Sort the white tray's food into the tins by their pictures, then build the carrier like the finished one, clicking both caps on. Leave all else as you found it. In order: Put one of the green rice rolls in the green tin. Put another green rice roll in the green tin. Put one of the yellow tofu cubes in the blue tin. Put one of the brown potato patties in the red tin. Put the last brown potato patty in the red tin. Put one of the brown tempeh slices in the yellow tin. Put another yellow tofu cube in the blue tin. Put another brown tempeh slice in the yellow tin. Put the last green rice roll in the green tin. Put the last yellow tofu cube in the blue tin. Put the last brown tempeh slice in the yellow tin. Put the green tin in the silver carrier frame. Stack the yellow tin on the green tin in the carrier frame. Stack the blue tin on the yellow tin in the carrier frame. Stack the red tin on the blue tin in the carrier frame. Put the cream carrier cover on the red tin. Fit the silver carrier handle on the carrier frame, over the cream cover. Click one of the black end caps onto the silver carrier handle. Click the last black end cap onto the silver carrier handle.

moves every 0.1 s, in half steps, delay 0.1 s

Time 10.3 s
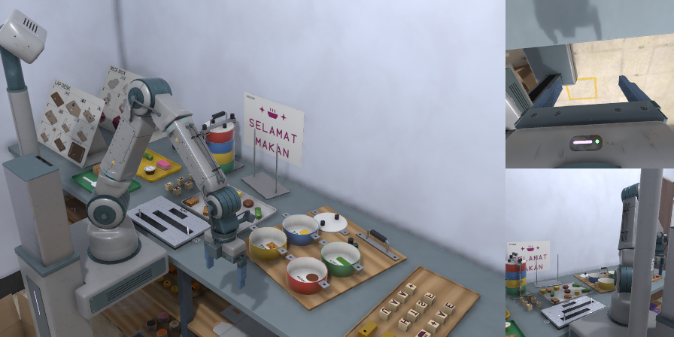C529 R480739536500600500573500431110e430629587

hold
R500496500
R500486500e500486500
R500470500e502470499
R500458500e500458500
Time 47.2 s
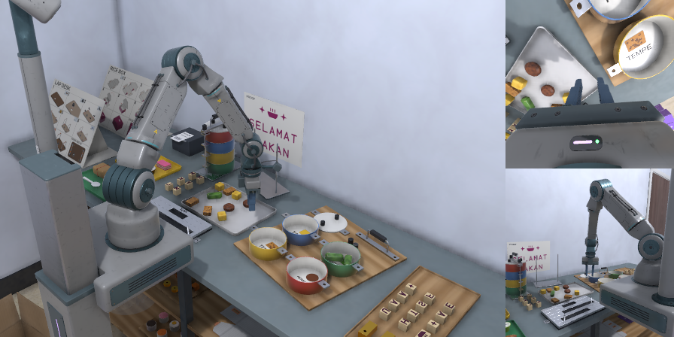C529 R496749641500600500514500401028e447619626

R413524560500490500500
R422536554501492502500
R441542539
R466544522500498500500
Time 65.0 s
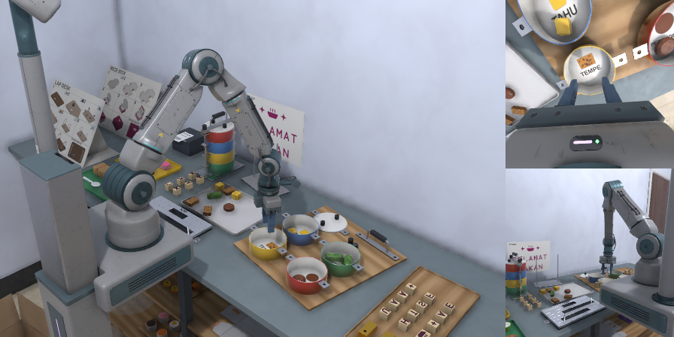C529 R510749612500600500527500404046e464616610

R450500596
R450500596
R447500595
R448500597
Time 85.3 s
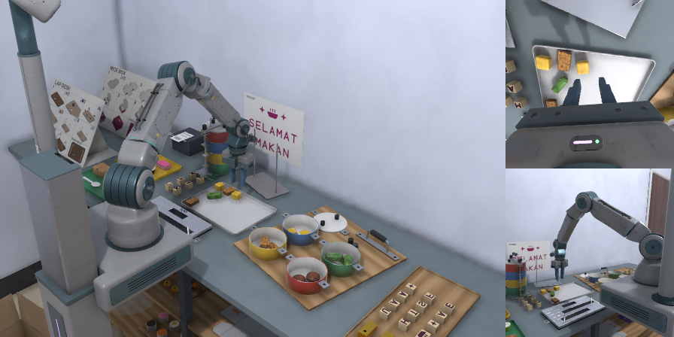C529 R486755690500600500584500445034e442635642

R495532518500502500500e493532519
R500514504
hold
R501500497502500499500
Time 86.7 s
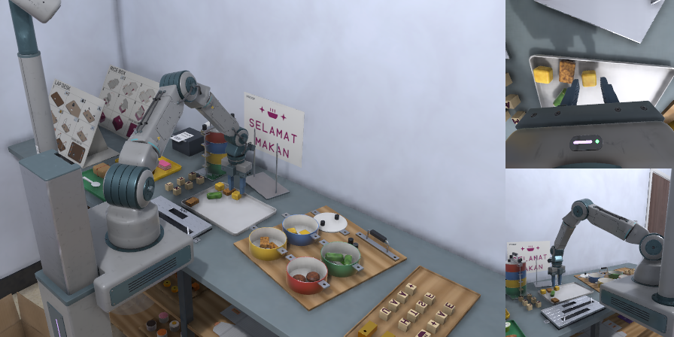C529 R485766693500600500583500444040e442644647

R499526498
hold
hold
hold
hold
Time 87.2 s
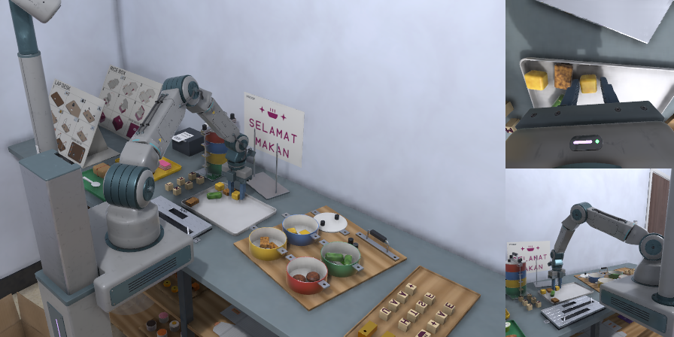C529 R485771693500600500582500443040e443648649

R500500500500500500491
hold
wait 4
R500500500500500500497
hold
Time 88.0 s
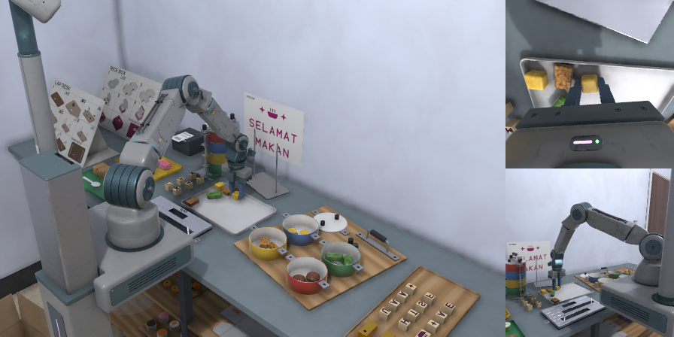C529 R485771693500600500582500443030e443648649

hold
hold
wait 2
R500472500
R504444498
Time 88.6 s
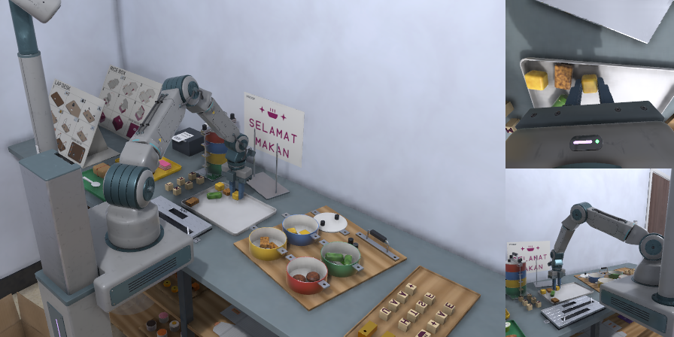C529 R485771693500600500582500443028e443648649

R516422486500496500500
R529416469500494500500
R551428450500490500500
R566448434500488500500
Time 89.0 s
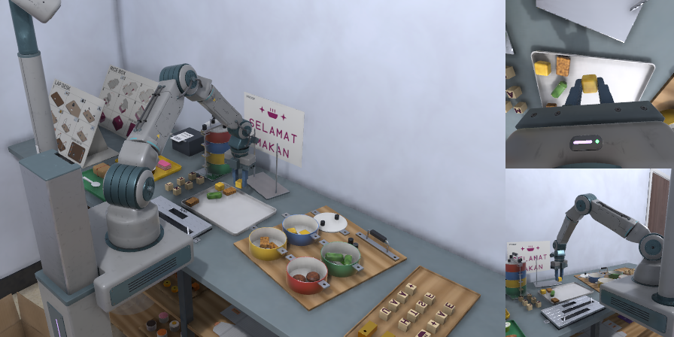C529 R490754688500600500584500446028e443638643

R577468424498486501500
R580482421498486501500e547482465
R582492420500486500500
R582496420500486500500
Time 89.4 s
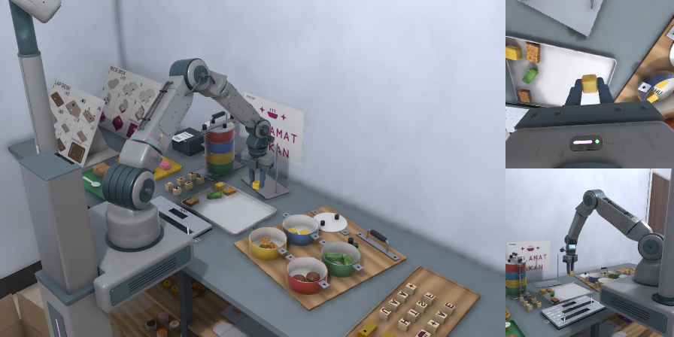C529 R506748672500600500589500455028e452630634

R582498420500486500500
R580500421500488500500
R582502420499488498500
R580506421499486498500
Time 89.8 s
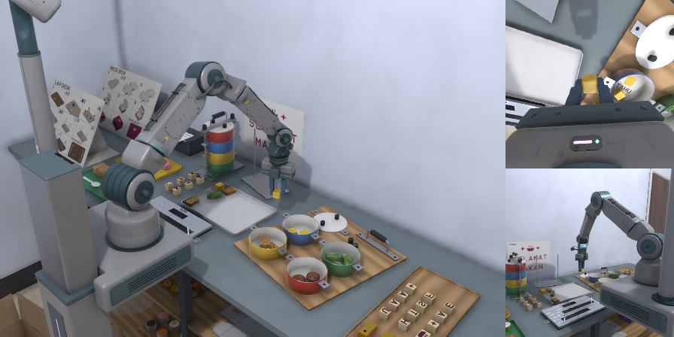C529 R524748655500600500593500464028e465629625

R575510425500488500500
R569516430500490500500e547522469
R551522450500494500500
R529526469
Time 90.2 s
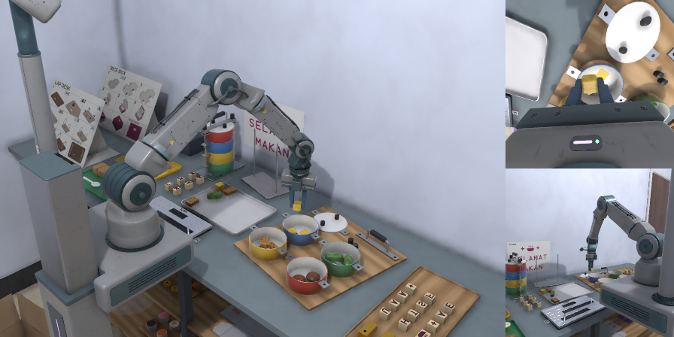C529 R539750639500600500596500472028e476633617

R516516486
hold
R500500500
hold
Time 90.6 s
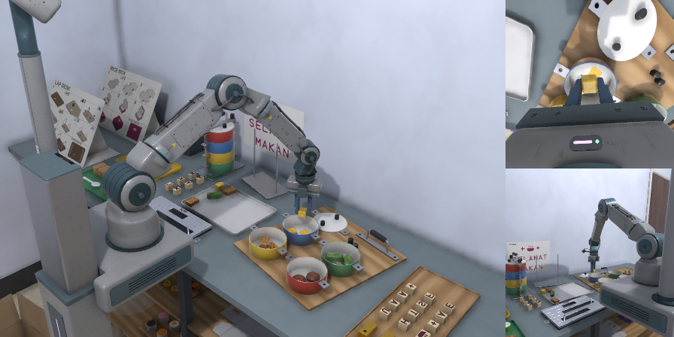C529 R542753636500600500596500472028e480636615

hold
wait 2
R501516502
R501536502
R500552500
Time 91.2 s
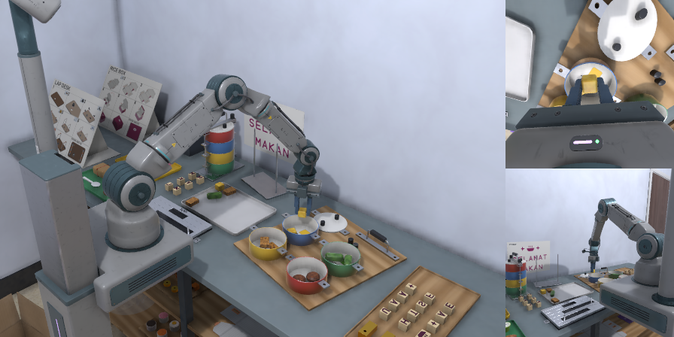C529 R542755636500600500596500472028e480637616

R500556500
R500550500
R500536500
R498518501
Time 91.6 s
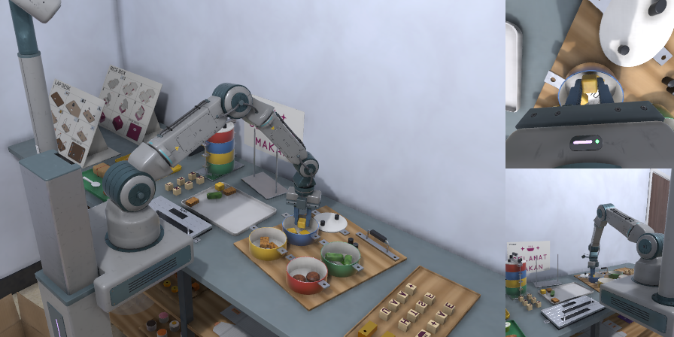C529 R542767636499600500596500472028e485645617

hold
R500500500
R500500500500498500500
hold
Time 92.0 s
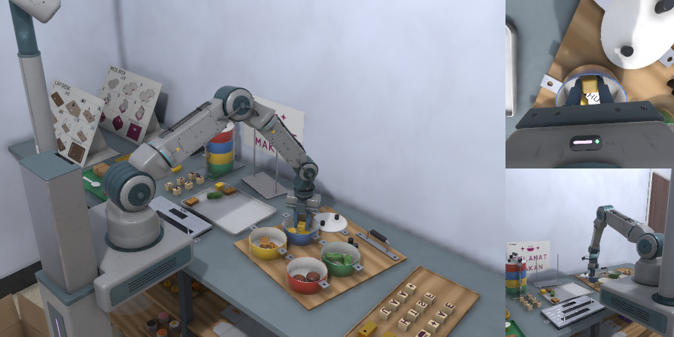C529 R542768637500600500596500472028e485645617

hold
R500500500500500500506
hold
hold
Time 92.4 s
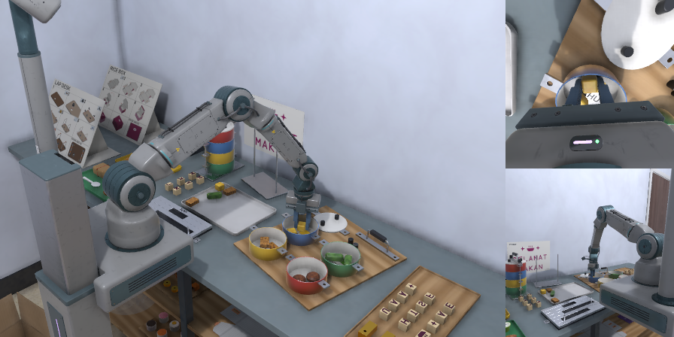C529 R542768637500600500596500473034e485645617

hold
R500496500
R500476500
R498452501
R492430506500502500500
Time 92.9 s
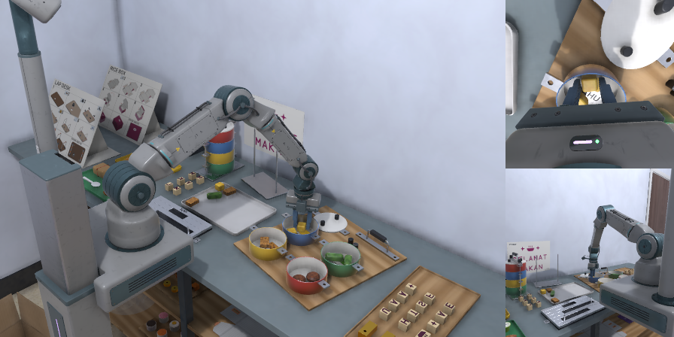C529 R542766637500600500596500473034e484644617

R482422517500504500500
R460436541500508500500
R438462562500516500500
R429482575500520500500e439482548
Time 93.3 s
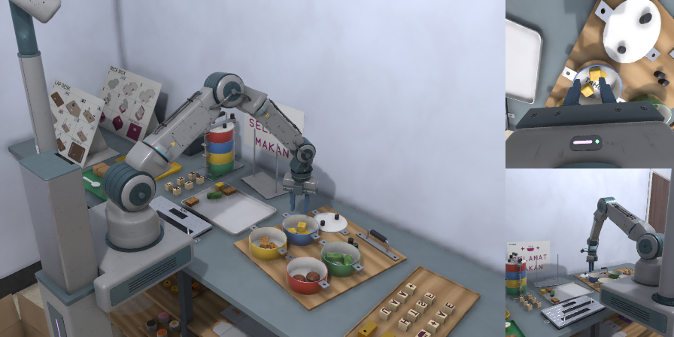C529 R538752641500600500595500470034e477634617

R427492576500522500500e440492550
R425496577500522500500
R426498574500522500500
R427500576500522500500
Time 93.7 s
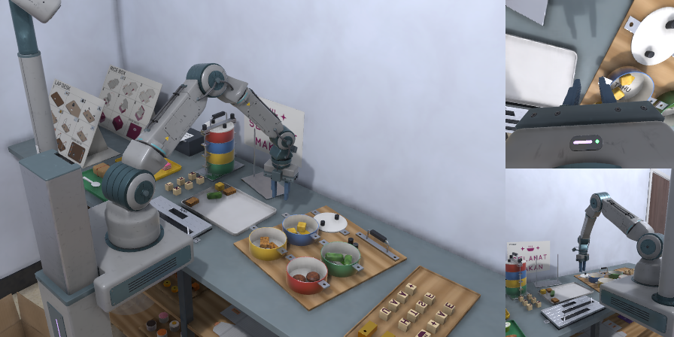C529 R522749657500600500589500455034e464631627

R427502576500522500500
R425500577500522500500
R425500575500522500500
R425504575501522502500
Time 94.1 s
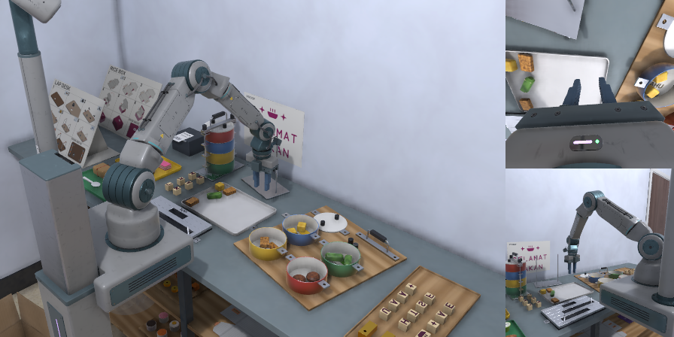C529 R506749674501600500580499441034e452632635

R426506574501522502500
R429510575500522500500e444526537
R428518573500522500500e445534539
R434530566500520500500
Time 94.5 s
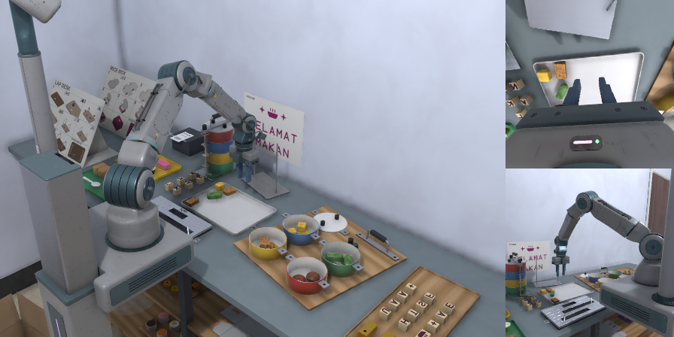C529 R488751692500600500568500426034e437638645

R446538554500516500500
R465540534
R482538517
R494522507501502502500
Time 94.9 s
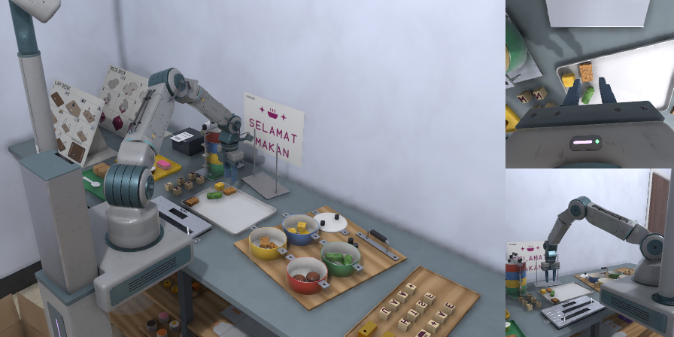C529 R478758702501600499561499420034e433644650

hold
hold
hold
R500500500
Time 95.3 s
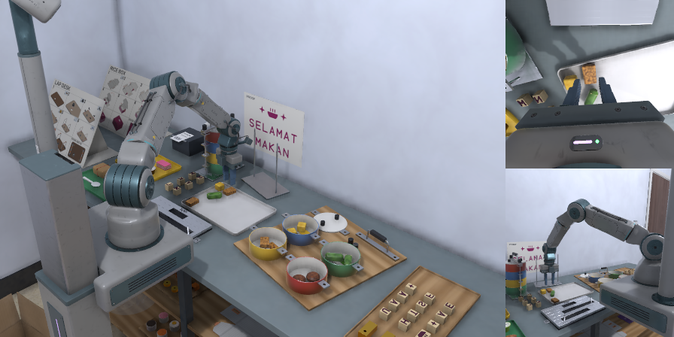C529 R478761703500600500560500420034e433647651

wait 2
R501522497502496499506
R503544496502494499500
R503554496
R502546499
